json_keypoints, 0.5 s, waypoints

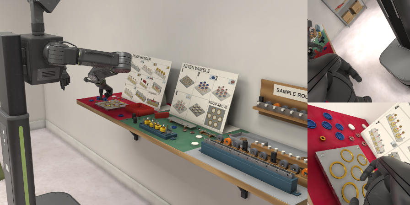R 432 16 55, -1 -1 -100, 91 42 -1, 20, tips 13 17 91, 14 63 91, 6 36 62, -8 34 55, -18 33 50. L 312 358 78, 0 0 -100, 14 99 0, 18, tips 13 -18 104, 13 -61 106, 6 -37 62, -8 -34 55, -18 -33 50. Base. Camera -619 -1915 640, 57 78 -27, 81 -59 1
{"right": {"points": [432.6, 17.0, 174.5, 413.2, 7.4, 54.8, 449.8, 24.1, 54.2], "thumb": [12.9, 16.7, 90.9], "index": [13.8, 62.8, 91.3], "middle": [5.6, 36.3, 62.2], "ring": [-8.3, 33.6, 55.4], "little": [-17.9, 32.7, 49.8]}, "left": {"points": [312.6, 357.4, 197.6, 315.1, 376.4, 77.7, 309.6, 338.7, 77.6], "thumb": [12.7, -18.1, 104.3], "index": [12.6, -60.8, 105.6], "middle": [5.6, -36.8, 62.2], "ring": [-8.1, -33.7, 55.2], "little": [-17.6, -32.9, 50.2]}, "base": [0.0, 0.0, 0.000]}

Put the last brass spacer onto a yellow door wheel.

{"right": {"points": [458.3, 165.6, 129.8, 439.8, 157.3, 9.8, 476.4, 174.3, 9.8], "thumb": [12.9, 16.6, 90.9], "index": [13.2, 62.6, 91.0], "middle": [5.6, 36.4, 61.7], "ring": [-8.4, 33.6, 55.5], "little": [-17.3, 32.4, 49.6]}, "left": {"points": [312.4, 357.0, 197.5, 315.0, 376.7, 77.6, 309.5, 338.4, 77.4], "thumb": [12.9, -17.9, 104.6], "index": [12.5, -60.5, 105.4], "middle": [5.6, -36.8, 62.4], "ring": [-8.1, -33.9, 54.4], "little": [-17.4, -32.9, 50.4]}, "base": [-0.1, 0.0, 0.000]}
